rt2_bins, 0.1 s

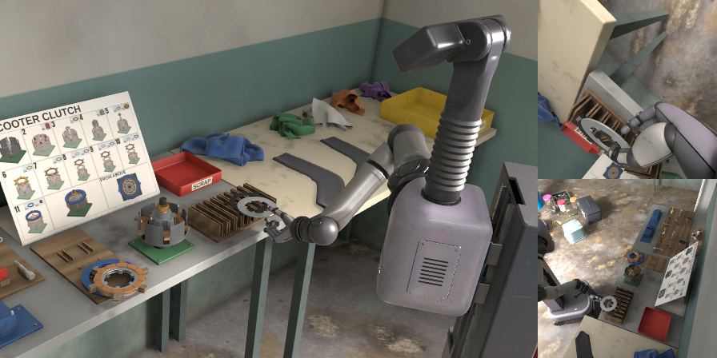R 395 -417 52, 76 -61 21, 22 -6 -97, 14, tips 13 21 105, 13 57 105, 6 37 62, -8 34 55. Base. Camera 219 1015 919, 12 -88 -47, -98 -18 10

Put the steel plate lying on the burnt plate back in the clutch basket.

0 128 128 128 128 128 128 232 128 130 128 128 126 128 128 128 128 128 128 128 128 128 128
